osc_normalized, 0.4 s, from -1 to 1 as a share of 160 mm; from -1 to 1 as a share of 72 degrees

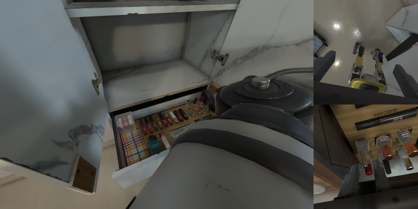R 141 -580 905, 46 -27 -85, 48 88 -3, 27. L 385 166 1270, 0 -2 -100, 9 -100 2, 110. Base. Head -50 45. Camera 92 -62 1313, 45 -54 -71, -77 -64 0

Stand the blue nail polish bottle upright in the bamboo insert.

[0.206, 0.190, 0.459, 0.004, 0.129, -0.093, -0.95, 0.000, 0.000, 0.000, 0.000, 0.000, 0.000, -1.00, 0.000, 0.000, 0.000, 0.000, 0.000]
